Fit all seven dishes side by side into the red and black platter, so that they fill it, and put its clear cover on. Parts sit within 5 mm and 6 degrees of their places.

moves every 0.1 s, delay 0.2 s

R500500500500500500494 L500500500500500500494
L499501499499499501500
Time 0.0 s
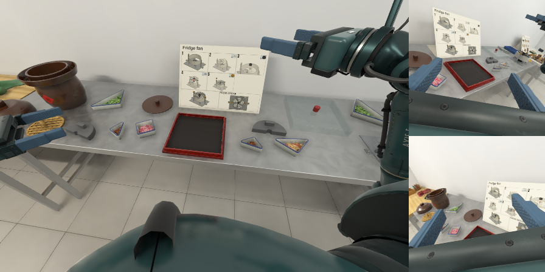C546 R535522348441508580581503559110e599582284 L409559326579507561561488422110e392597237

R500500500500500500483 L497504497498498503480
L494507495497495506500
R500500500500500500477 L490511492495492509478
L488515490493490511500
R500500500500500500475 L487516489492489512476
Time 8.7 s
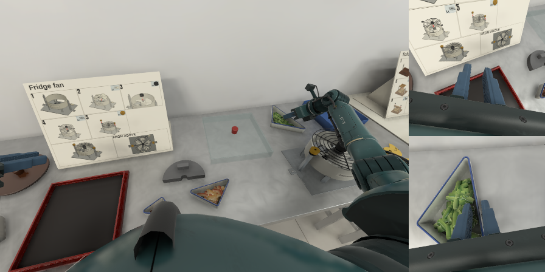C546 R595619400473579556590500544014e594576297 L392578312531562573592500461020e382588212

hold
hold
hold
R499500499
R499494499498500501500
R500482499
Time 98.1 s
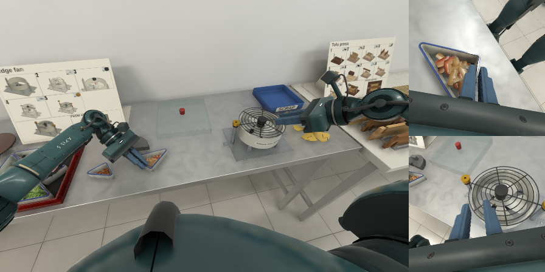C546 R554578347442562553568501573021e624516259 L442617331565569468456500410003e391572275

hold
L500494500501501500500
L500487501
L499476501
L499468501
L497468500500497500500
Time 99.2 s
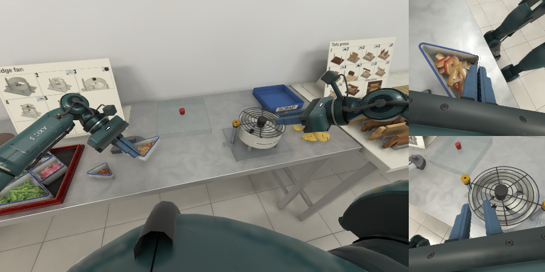C546 R554578347442562553568501573021e624516259 L439601331568570479471500404002e383567270

L485497502500481500500
L485497502500481500500
L485497501501481500500
L484497502501481500500
L484497502500481500500
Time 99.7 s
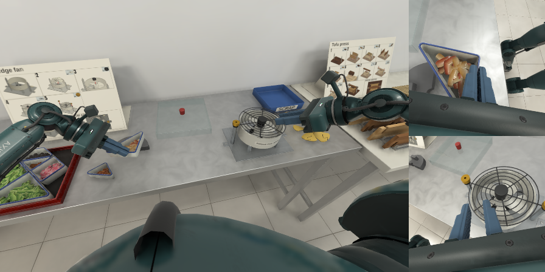C546 R554578347442562553568501573021e624516259 L431599332572570505507500400002e374567256

L484497502500481499500
L483497501500481499500
L483497501500481500500
L483497501500481500500
L483497501501482500500
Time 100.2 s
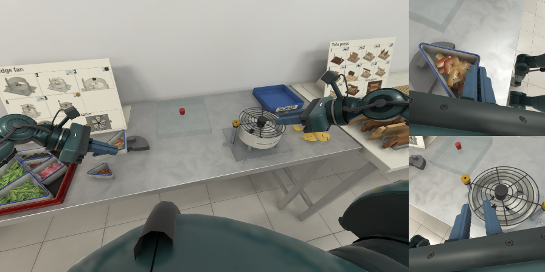C546 R554578347442562553568501573021e624516259 L422598333565569530542500409002e368564244

L483497501501482500500
L483497501500481500500
L482497501500481500500
L482497501500481500500
L482497501501481500500
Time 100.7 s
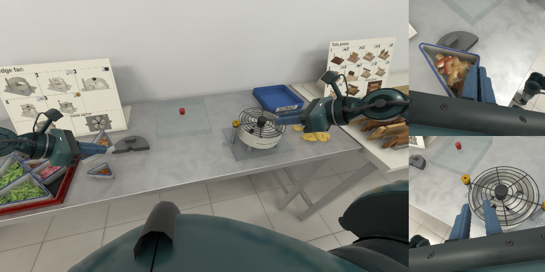C546 R554578347442562553568501573021e624516259 L412597334551569551570500429002e363558233

L482497500501481500500
L481497500500481500500
L481496500500481500500
L482497500500481500500
L481497499500481500500
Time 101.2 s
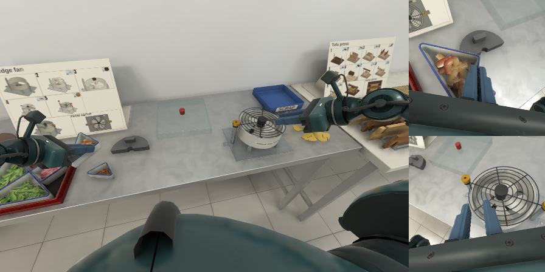C546 R554578347442562553568501573021e624516259 L402595334530569566591500458002e362552227

L481497499500481500500
L481497499500480500500
L481497499500480500500
L481497498501481500500
L482497498501481500500
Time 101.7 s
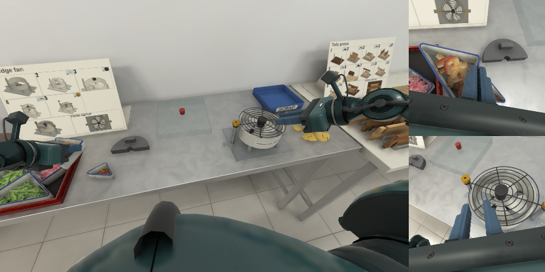C546 R554578347442562553568501573021e624516259 L392594334505569572600500493002e361551224

L483498498500483500500e500500503
L488498499500487500500
L491498499500491500500
hold
hold
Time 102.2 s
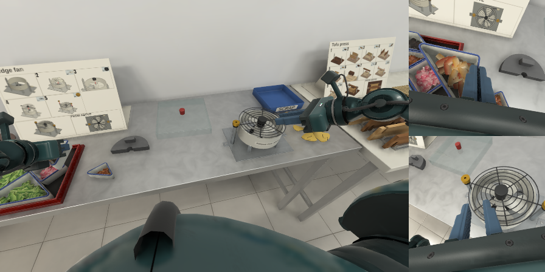C546 R554578347442562553568501573021e624516259 L384593333485569571598500520002e361552225

hold
L497502503
L493505506
L488509512
L484512518
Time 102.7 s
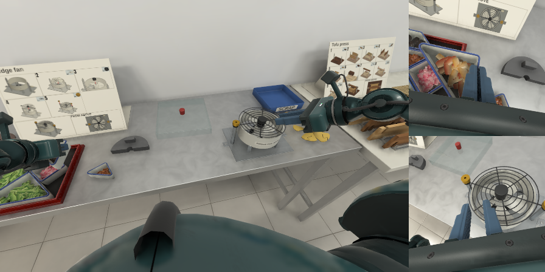C546 R554578347442562553568501573021e624516259 L383594334485569571598500521002e362553226

L480515521
L479516522
L480516522500499500500
L482514520
L486510514
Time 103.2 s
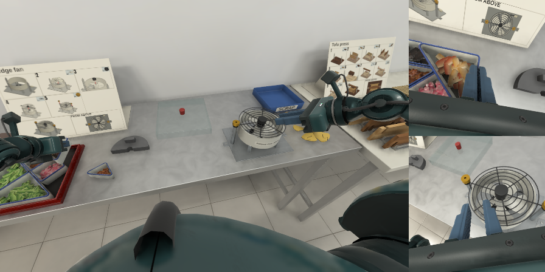C546 R554578347442562553568501573021e624516259 L373602345485569571598499521002e364560233

L491506508
L496502504
hold
hold
hold
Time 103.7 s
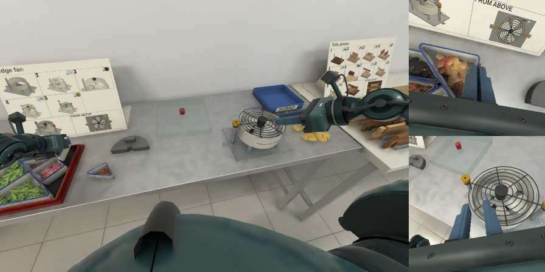C546 R554578347442562553568501573021e624516259 L368606350485569571598500522002e366562237

L500500500
L500501500
L500503500
L500504499
L500505499
L500506500
L500506500
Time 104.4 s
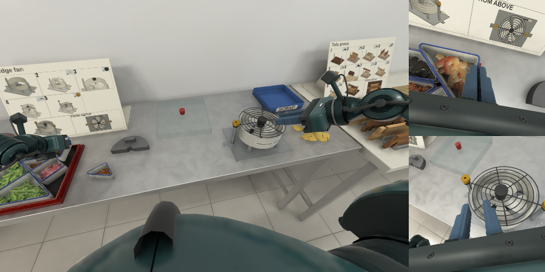C546 R554578347442562553568501573021e624516259 L368607350485569571598500522002e366563237

L500505500
L500505500
L500505500
L500505500
L500505500
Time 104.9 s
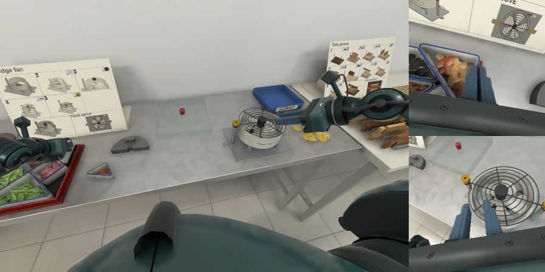C546 R554578347442562553568501573021e624516259 L368611350485569571598500522002e366564237

L500505500
L500505499
L500505499
L500505500
L500505500
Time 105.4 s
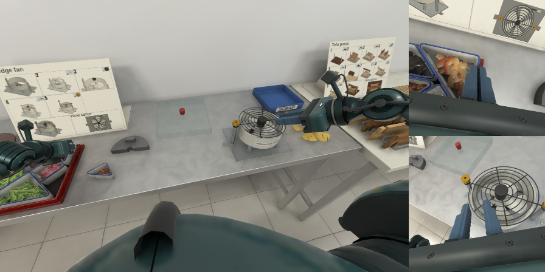C546 R554578347442562553568501573021e624516259 L368614350485569571598500522002e367566237

L500505500
L500505500
hold
L500500500
hold
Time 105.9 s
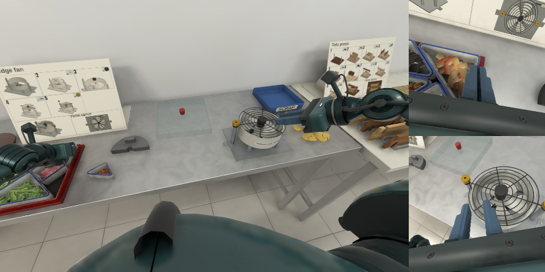C546 R554578347442562553568501573021e623516260 L368616350485569571598500522002e367566237

hold
hold
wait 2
L500500500500500500510
hold
hold
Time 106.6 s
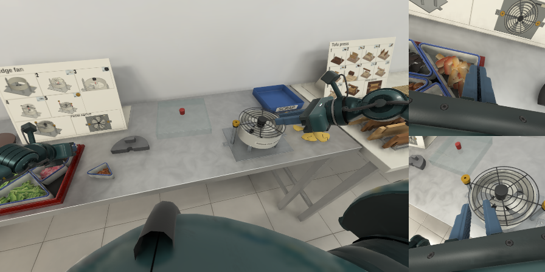C546 R554578347442562553568501573021e624516259 L368616350485569571598500522004e367566237

hold
hold
L500497500
L500493500
L500487500500501500500
L501483499500502500500
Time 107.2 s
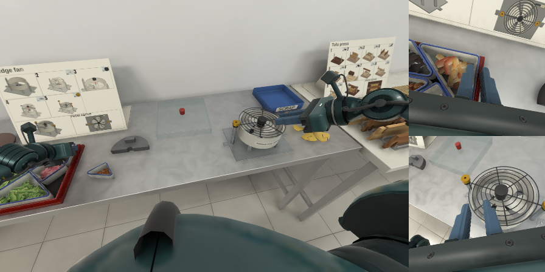C546 R554578347442562553568501573021e624516259 L368614350485569571598500522012e367566237

L504484498500506500500
L507488496500511500500
L510492494500515500500
L512496493500517500500
L513498493500519500500
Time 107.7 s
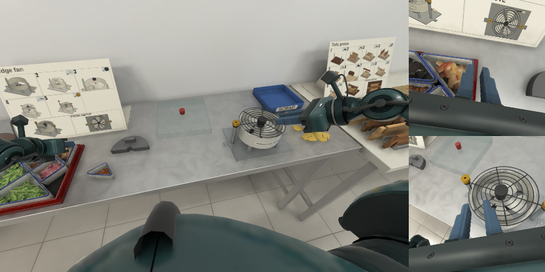C546 R554578347442562553568501573021e624516259 L371607348495569572600500507012e364561234

L513498492500519500500
L513499491499519500500
L513499491499520500500
L513499492500520500500
L513500491500520500503
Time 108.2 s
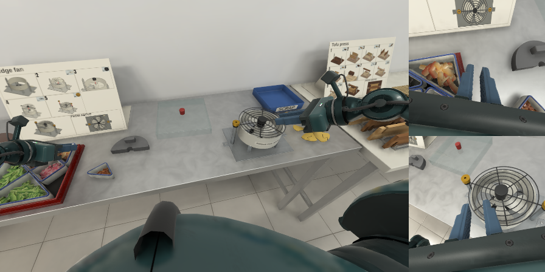C546 R554578347442562553568501573021e624516259 L378606344520570569596500472012e363557232

L513501491500519500500
L513501491500519500500
L513501490500519500500
L512500490500520500500
L511500490500520500500
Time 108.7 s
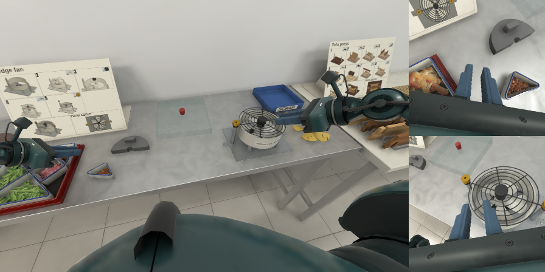C546 R554578347442562553568501573021e624516259 L385607339543569558580500440015e363558232

L512500490500519500500
L512501490500519500500
L511501490500519500500
L511500489500519500500
L511500489500519500500
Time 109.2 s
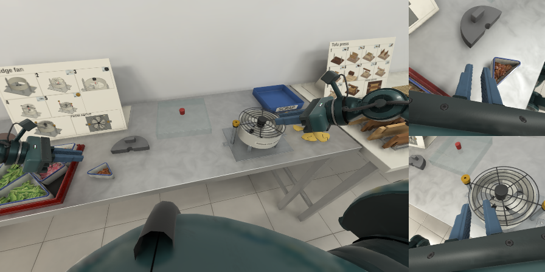C546 R554578347442562553568501573021e624516259 L391607333561569539554500416015e365561237

L511500489500519500500
L510501489500519500500
L510501489500519500500
L510501489499519500500
L509501489499518500500
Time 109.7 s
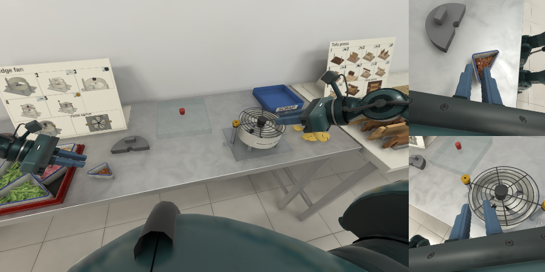C546 R554578347442562553568501573021e624516259 L397607327571569515521501402015e368563244

L509501489500517500500
L507500492500514500500
L504500495500509501500
L502500497500505501500
L501500498500502500500
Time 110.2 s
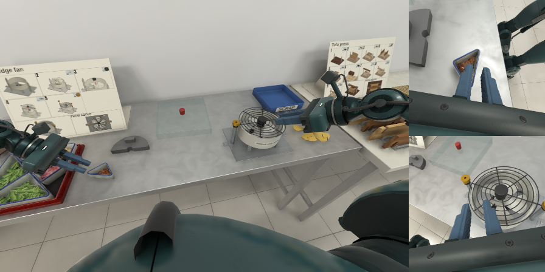C546 R554578347442562553568501573021e624516259 L400607322572569496494500400015e370564250

hold
hold
L504504500
L508509500
L511514501
L513517501499500500500
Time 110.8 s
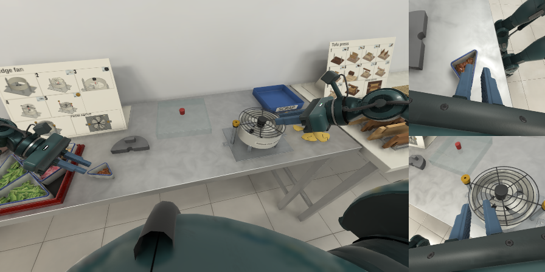C546 R554578347442562553568501573021e624516259 L402608322572569494492500400015e370565250

L511518500
L507517500
L503512500
L502508500
hold
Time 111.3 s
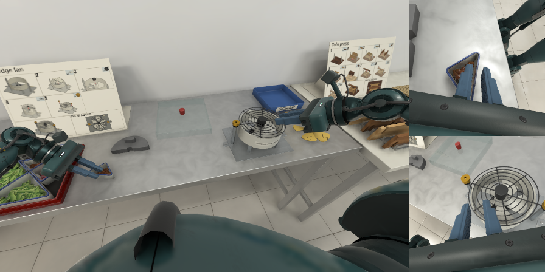C546 R554578347442562553568501573021e624516259 L407617322572569494492499400015e372569251

hold
L500500500500500500484
hold
hold
hold
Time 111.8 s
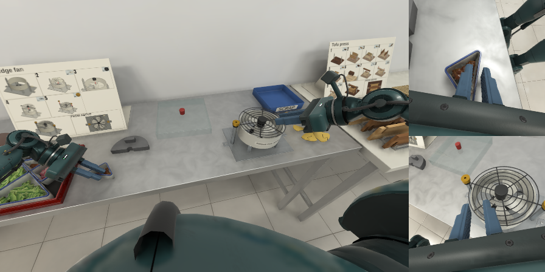C546 R554578347442562553568501573021e624516259 L407618322572569494492499400007e373569251

hold
hold
L500494500501500500500
L500487499
L500477500
L499470500500499500500
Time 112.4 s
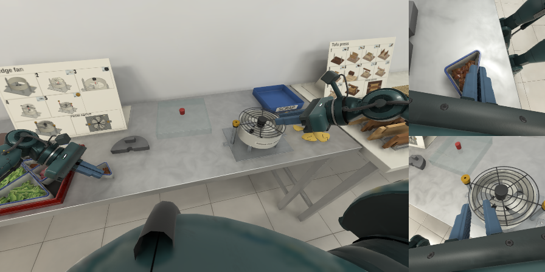C546 R554578347442562553568501573021e624516259 L407616322572570494492500400002e372568250

L498470500500497500500
L497475500500494500500
L495484500500489499500
L493492500500485499500
L491498499500483500500
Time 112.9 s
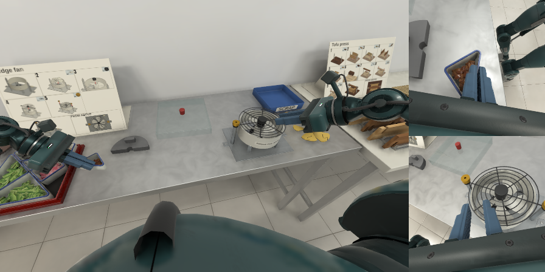C546 R554578347442562553568501573021e624516259 L406602322572570501501500400002e368563246

L490499500500482500500
L490500500500482500500
L490499500500482500500
L490499499500482500500
L490500499501481500500
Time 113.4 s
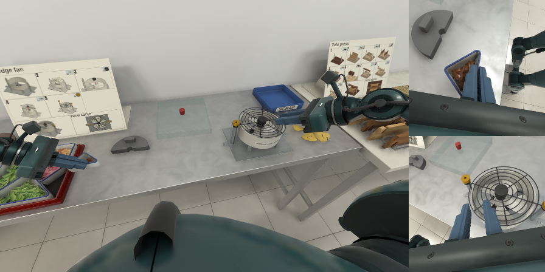C546 R554578347442562553568501573021e624516259 L401602322568570524534500406002e364559233

L489500500501481500500
L489500500500482499500
L489500499500482499500
L489500499500482500500
L488500499500482501500
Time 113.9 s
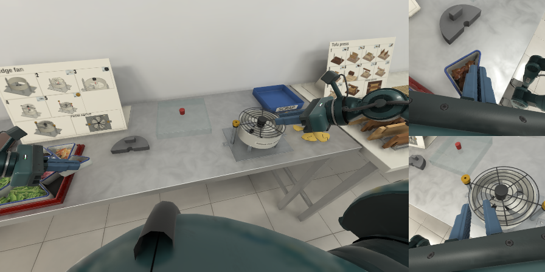C546 R554578347442562553568501573021e624516259 L395602322556569546564500423002e361551222

L488500499500482500500
L488500498500481500500
L488500498500481500500
L488500498500482500500
L488500498500482500500
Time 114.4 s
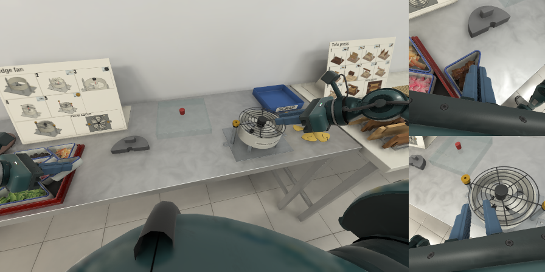C546 R554578347442562553568501573021e624516259 L389602321536569562587500450002e360541215

L488500497500482500500
L488500497500481500500
L488501498500481500500
L488503498500481499500
L488503498500481499500
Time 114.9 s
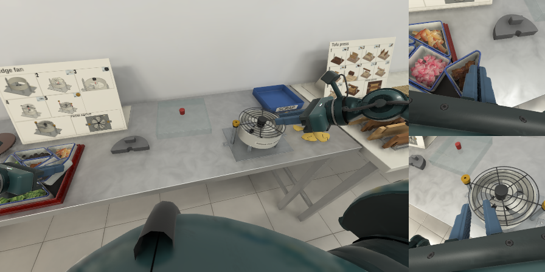C546 R554578347442562553568501573021e624516259 L382603320513569571598500482002e360536213

L489503497500481500500
L489503498500482500500
L490503498501484500500
L492502498501488500500
L495501499500492500500
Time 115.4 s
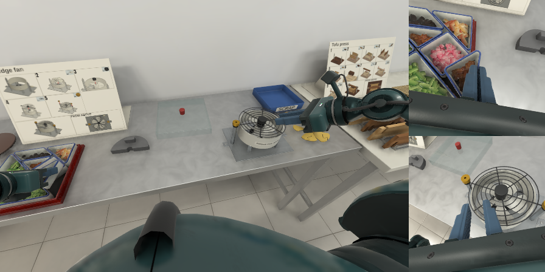C546 R554578347442562553568501573021e624516259 L376605318490569572599499514002e360537213

L498500500500496500500
L499500500
hold
hold
hold
L499502500
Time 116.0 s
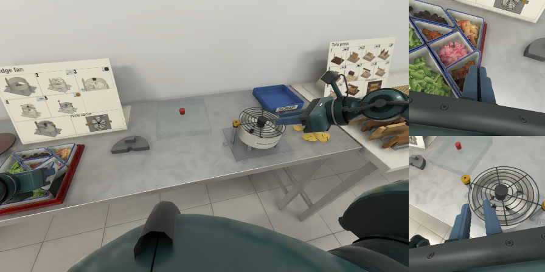C546 R554578347442562553568501573021e624516259 L375605318485569571598499522002e360538214

L499504501
L500505501
L500505500
L500506500
L500506500
L500505500
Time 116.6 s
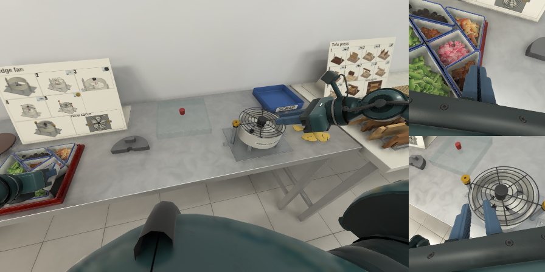C546 R554578347442562553568501573021e624516259 L375607318485569571598499522002e360540214

L500505500
L500505500
L500506500
L500506500
L500505499
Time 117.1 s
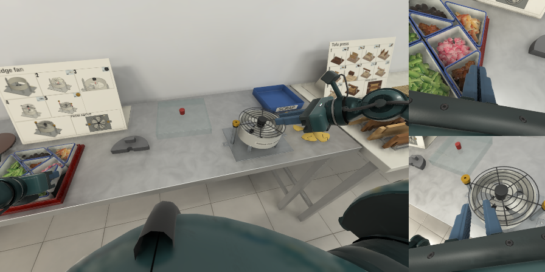C546 R554578347442562553568501573021e624516259 L375610319485569571598499521002e360542215

L500505499
L500505500
L500506500
L500505500
L500505500
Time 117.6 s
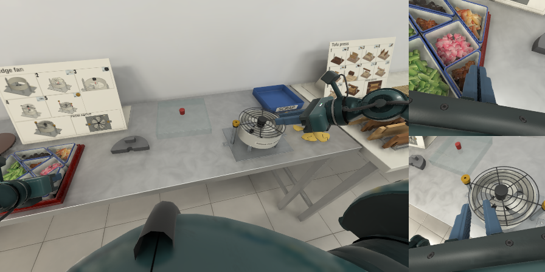C546 R554578347442562553568501573021e624516259 L375614318485569571598499521002e361544215

L500505500
L500506500
L500505500
L500500500
hold
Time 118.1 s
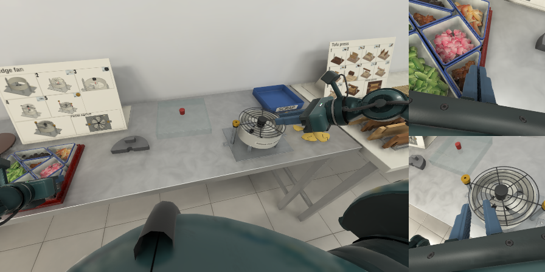C546 R554578347442562553568501573021e624516260 L375616319485569571598499521002e361545216

hold
hold
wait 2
L500500500500500500511
hold
hold
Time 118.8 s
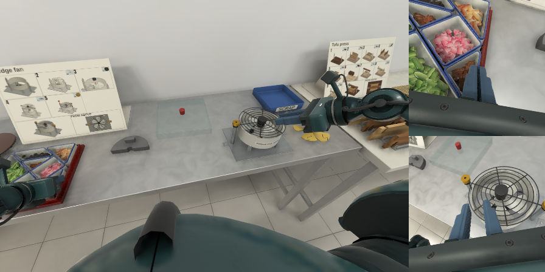C546 R554578347442562553568501573021e624516259 L375616318485569571598499521003e361545216

hold
hold
L500497500
L500493500
L501487502
L504482504500500500503
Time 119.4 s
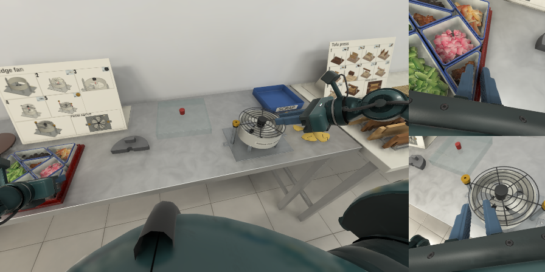C546 R554578347442562553568501573021e624516259 L375615318485569571598499521013e361545215

L513482511500502500500
L524486519500504500506
L534490528501505500500
L539493533502506500503
L541494536502507501500
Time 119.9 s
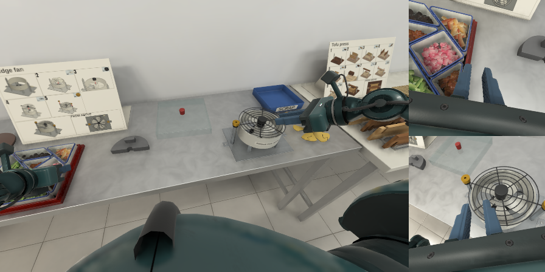C546 R554578347442562553568501573021e624516259 L384607326488569572599499517019e361551220

L542494536502507501503
L543494535502507500500e515527540
L543494535502507500503
L542494536502507500500
L542495535502507500504
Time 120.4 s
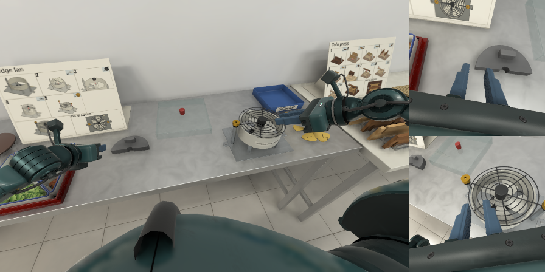C546 R554578347442562553568501573021e624516259 L407603346497566575600500504028e369568240

L542494535502507500500
L543494535502507500503
L543494535502507499500
L543494535502507499503
L542494535502506500500e529499537
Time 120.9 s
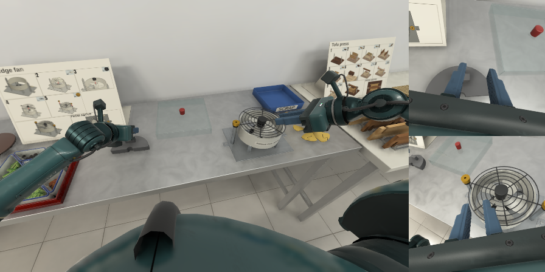C546 R554578347442562553568501573021e624516259 L431600365508563577600500490035e383576262

L542494535502506500503
L542494535502507499500
L543494535502507499503
L541494534502507500500
L539494532502506500500
